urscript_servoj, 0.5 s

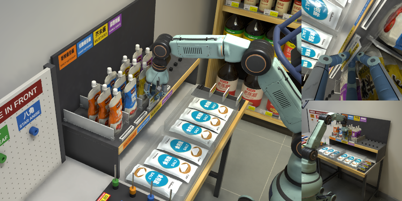R joints -6 23 68 -5 70 8, 590 46 219, 14 -4 -99, 99 -1 14, 1, tips 0 -13 146, 6 3 146, -5 3 146. Torso joints 118. Base. Camera 9 1290 1214, 34 -72 -60, -89 -46 4
servoj([-0.1065, 0.4023, 1.1808, -0.0820, 1.2149, 0.1346])
rq_move(254)
set_thumb([0.000, -0.013, 0.146])
set_index([0.006, 0.003, 0.146])
set_middle([-0.005, 0.003, 0.146])
set_torso([0.118])
set_base([0.000, 0.000, 0.0000])

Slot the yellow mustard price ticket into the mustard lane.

servoj([-0.1254, 0.4150, 1.1762, -0.1252, 1.2208, 0.1623])
rq_move(241)
set_thumb([0.000, 0.003, 0.138])
set_index([-0.013, -0.007, 0.132])
set_middle([0.015, -0.009, 0.131])
set_base([0.000, 0.000, -0.0001])
